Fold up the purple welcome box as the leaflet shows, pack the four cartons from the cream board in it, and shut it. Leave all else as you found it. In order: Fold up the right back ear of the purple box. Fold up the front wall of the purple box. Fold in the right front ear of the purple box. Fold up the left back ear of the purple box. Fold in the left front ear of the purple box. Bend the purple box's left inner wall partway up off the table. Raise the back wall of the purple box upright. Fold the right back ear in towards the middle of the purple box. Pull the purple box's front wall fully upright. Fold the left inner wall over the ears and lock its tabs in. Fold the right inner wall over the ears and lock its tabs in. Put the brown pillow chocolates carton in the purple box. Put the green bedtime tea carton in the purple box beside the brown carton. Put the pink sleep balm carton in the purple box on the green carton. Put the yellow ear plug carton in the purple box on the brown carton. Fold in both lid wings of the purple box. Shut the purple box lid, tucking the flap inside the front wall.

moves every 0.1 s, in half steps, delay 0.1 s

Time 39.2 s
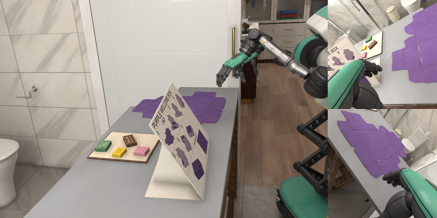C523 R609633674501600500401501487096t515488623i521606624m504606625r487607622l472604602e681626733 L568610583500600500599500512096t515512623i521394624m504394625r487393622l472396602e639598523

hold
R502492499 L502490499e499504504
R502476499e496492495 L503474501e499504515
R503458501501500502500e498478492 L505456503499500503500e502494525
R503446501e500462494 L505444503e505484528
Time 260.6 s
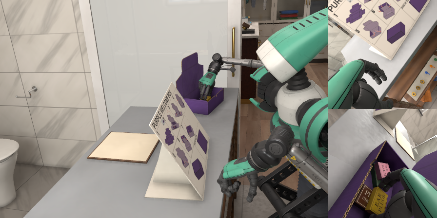C523 R549654654480598505447493416062t515506625i524583626m507583626r490542558l478541552e629609620 L540638420501600499579499439040t515481625i524426625m507426625r490460566l479461559e618640376

Rt500500499r500497505l501498506
Rt500502500r500499505l500499503
R500494500t500502500r500499504
R500486500r500501503l501499503
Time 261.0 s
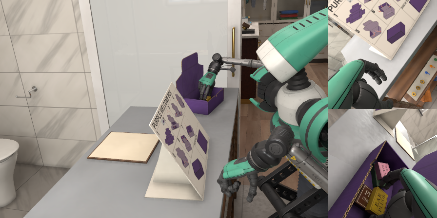C523 R549654654480598505447493416064t515507625i524586626m507586626r490540563l478540556e629609620 L540638420501600499579499439040t515481625i524426625m507426625r490460566l479461559e618640376

R499470498r500500502l501499503
R499450496r500500502
R501434496499502498500l500500502
R504424501499504496500r500500501l500500501
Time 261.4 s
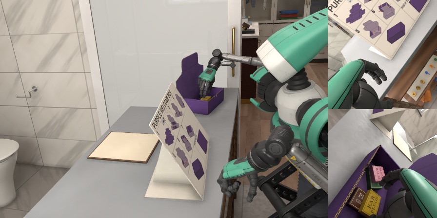C523 R549642654481598505446493416064t515507625i524586626m507586626r490540566l479539559e629607620 L540638420501600499579499439040t515481625i524426625m507426625r490460566l479461559e618640376

R520436517498510494500
R544464538494518489500
R562486554493524485500
R565496559493526484500
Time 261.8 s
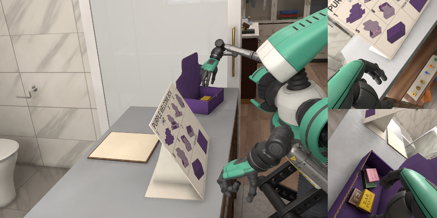C523 R557635660488599503437495423064t515507625i524586626m507586626r490540566l479539559e629603620 L540638420501600499579499439040t515481625i524426625m507426625r490460566l479461559e618640376

R566500561494528483500
R566502561494528483500
R551500547496520487500
R526500521498510492500
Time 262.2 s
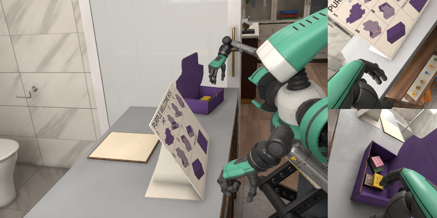C523 R571635673499600500423499437064t515507625i524586626m507586626r490540566l479539559e627601621 L540638420501600499579499439040t515481625i524426625m507426625r490460566l479461559e618640376

R506500504
hold
hold
hold
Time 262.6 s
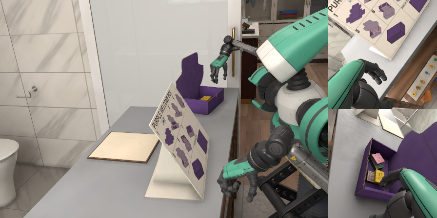C523 R571635672500600500422500437064t515507625i524586626m507586626r490540566l479539559e627601621 L540638420501600499579499439040t515481625i524426625m507426625r490460566l479461559e618640376

R500498500 L500498500
R503488501e501502502 L502488499e500490500
R503474501501500502500e504496505 L503472501e503472501
R503458501e507482508 L503456501e507454502
R503448501e507470508 L503446501501500502500e508440499
